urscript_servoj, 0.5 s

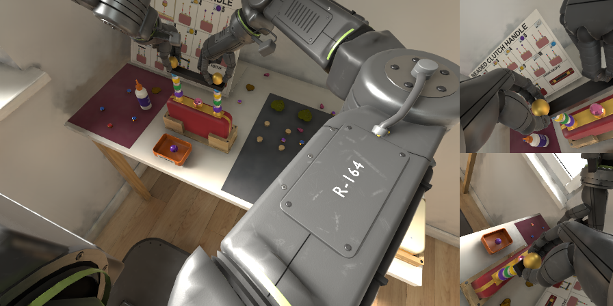R joints 91 25 -97 73 128 -70 -73, 530 -32 257, 0 0 -100, -39 92 0, 20, tips 13 22 105, 20 55 106, 5 55 105, -8 33 55, -18 33 50. L joints 110 29 -120 112 60 -69 103, 529 89 257, 0 0 -100, -98 -19 0, 20, tips 13 -23 104, 20 -55 105, 6 -55 105, -9 -34 55, -18 -33 49. Torso joints 787. Base. Camera 149 -220 644, 47 17 -87, 41 -91 4
servoj([1.5804, 0.4355, -1.6918, 1.2797, 2.2279, -1.2164, -1.2735]) # right
rq_move(190) # right
set_thumb([0.013, 0.022, 0.105]) # right
set_index([0.020, 0.055, 0.106]) # right
set_middle([0.005, 0.055, 0.105]) # right
set_ring([-0.008, 0.033, 0.055]) # right
set_little([-0.018, 0.033, 0.050]) # right
servoj([1.9231, 0.5067, -2.0889, 1.9629, 1.0466, -1.2112, 1.8039]) # left
rq_move(193) # left
set_thumb([0.013, -0.023, 0.104]) # left
set_index([0.020, -0.055, 0.105]) # left
set_middle([0.006, -0.055, 0.105]) # left
set_ring([-0.009, -0.034, 0.055]) # left
set_little([-0.018, -0.033, 0.049]) # left
set_torso([0.787])
set_base([0.000, 0.000, 0.0000])

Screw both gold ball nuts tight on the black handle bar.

servoj([1.7601, 0.5704, -1.9370, 1.6347, 1.9871, -0.6959, -0.4559]) # right
rq_move(246) # right
set_thumb([0.014, 0.034, 0.101]) # right
set_index([0.019, 0.048, 0.103]) # right
set_middle([0.005, 0.051, 0.104]) # right
set_ring([-0.008, 0.033, 0.051]) # right
set_little([-0.017, 0.033, 0.046]) # right
servoj([1.9620, 0.6568, -2.1643, 1.9579, 1.1224, -0.7319, 1.0891]) # left
rq_move(249) # left
set_thumb([0.014, -0.035, 0.100]) # left
set_index([0.019, -0.047, 0.103]) # left
set_middle([0.005, -0.048, 0.102]) # left
set_ring([-0.009, -0.034, 0.051]) # left
set_little([-0.017, -0.033, 0.046]) # left
set_torso([0.788])
set_base([0.000, 0.000, -0.0001])
